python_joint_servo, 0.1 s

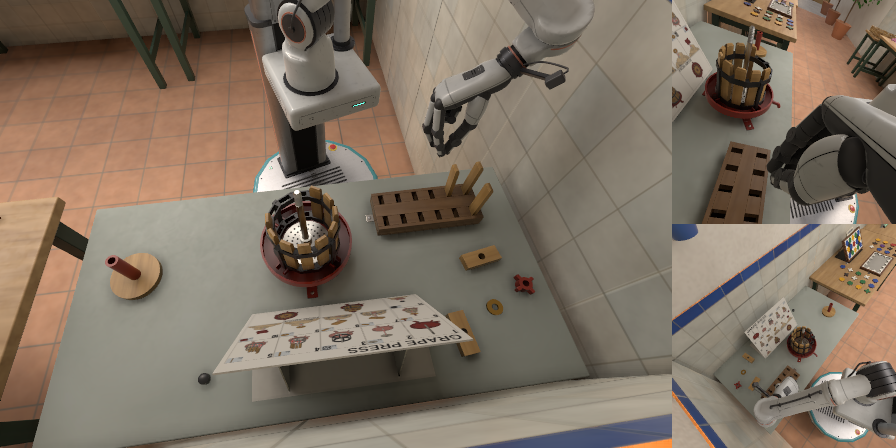R joints -37 24 97 -61 111 133, 507 173 237, 22 -13 -97, -51 -86 0, 0, tips 22 61 176, 34 73 178, 9 72 177, -14 57 90, -30 56 81. Torso joints 501. Base. Camera 883 -268 806, -44 19 -88, 39 92 0
arm.servo_j([-0.643, 0.415, 1.692, -1.057, 1.932, 2.320])
arm.gripper.move(0.000)
arm.move_thumb(0.022, 0.061, 0.176)
arm.move_index(0.034, 0.073, 0.178)
arm.move_middle(0.009, 0.072, 0.177)
arm.move_ring(-0.014, 0.057, 0.090)
arm.move_little(-0.030, 0.056, 0.081)
torso.move(0.501)
base.move(0.000, 0.000, 0.000)

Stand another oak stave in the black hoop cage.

arm.servo_j([-0.676, 0.452, 1.675, -1.055, 1.886, 2.319])
arm.move_thumb(0.022, 0.055, 0.175)
arm.move_index(0.035, 0.083, 0.179)
arm.move_middle(0.009, 0.082, 0.177)
arm.move_ring(-0.014, 0.057, 0.092)
arm.move_little(-0.029, 0.056, 0.083)
